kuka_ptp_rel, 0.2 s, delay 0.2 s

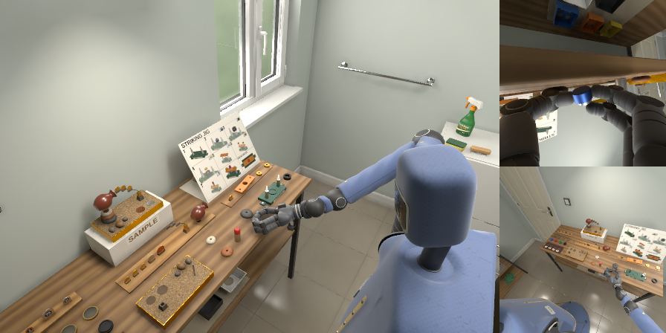R joints 87 87 -123 137 14 -21 -10, 646 -305 24, 81 47 -34, -43 88 19, 20, tips 0 -24 159, 15 21 160, -15 16 159. Torso joints 566. Base. Camera 120 515 995, 45 -68 -58, -83 -55 0

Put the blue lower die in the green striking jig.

GRIP(21.4)
SET_thumb({thumb_x 0.0, thumb_y -3.1, thumb_z 1.1})
SET_index({index_x 0.0, index_y 5.1, index_z 1.1})
